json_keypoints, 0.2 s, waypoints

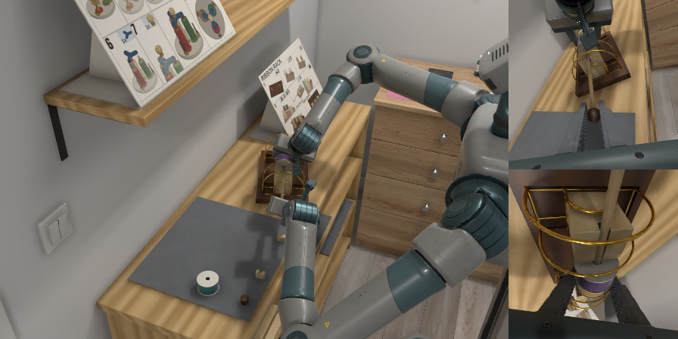R 664 -251 909, 46 -55 -70, 89 31 34, 57. L 576 -3 906, 46 -69 -56, -88 -32 -34, 21. Base. Camera 159 1148 1894, 33 -75 -57, -91 -40 0
{"right": {"points": [609.4, -184.3, 992.1, 630.5, -262.6, 895.7, 698.5, -238.8, 921.7]}, "left": {"points": [520.0, 79.7, 973.1, 557.6, -9.7, 899.6, 593.5, 3.3, 913.3]}, "base": [0.0, 0.0, 0.000]}

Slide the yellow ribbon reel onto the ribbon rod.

{"right": {"points": [614.0, -206.2, 992.3, 639.9, -281.7, 896.8, 699.0, -260.8, 919.5]}, "left": {"points": [523.9, 65.6, 975.1, 569.9, -20.0, 903.9, 587.7, -13.8, 910.8]}, "base": [0.1, -0.1, 0.000]}
